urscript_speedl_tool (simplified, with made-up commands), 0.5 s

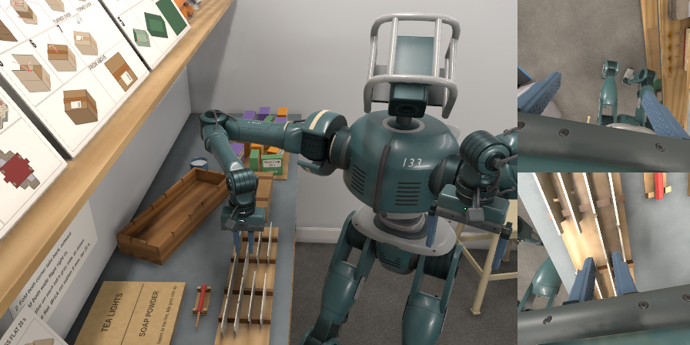R -62 832 1055, -1 100 0, -100 -1 9, 24. L 369 601 740, 0 100 0, -82 0 57, 110. Base. Camera 943, -1 49 87, 100 3 0

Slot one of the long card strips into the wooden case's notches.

right: speedl(in_tool([0.002, -0.003, 0.081, 0.00, 0.00, 0.00]), a=5)
right: rq_move(211)
left: speedl(in_tool([0.000, 0.000, 0.000, 0.00, 0.00, 0.00]), a=5)
left: rq_move(0)
set_base([0.000, 0.000, 0.000])
